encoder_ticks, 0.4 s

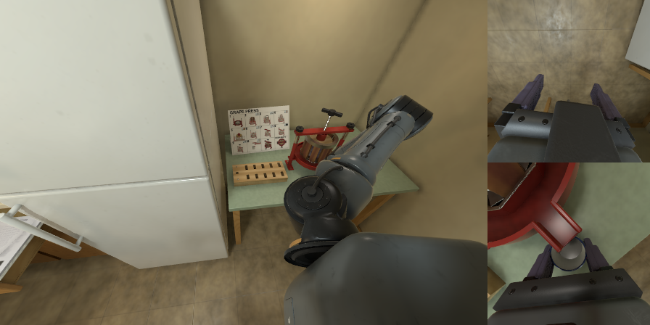R joints 68 140 -147 94 -11 -6 -22, -233 -691 780, -13 -32 -94, -92 39 0, 57. L joints -11 -4 -8 118 -16 -108 23, 350 159 773, 0 0 -100, 0 -100 0, 94. Torso joints 476. Base. Head -85 46. Camera 166 -80 1531, 5 -69 -72, -100 -8 0
2824,3636,380,3118,1927,1980,1792,57,1920,2007,1952,3393,1861,816,2312,94,476,0,0,2048,1075,2572

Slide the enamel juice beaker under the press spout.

2819,3638,384,3121,1926,1981,1793,47,1920,2007,1952,3394,1861,816,2312,94,476,0,0,2048,1077,2572
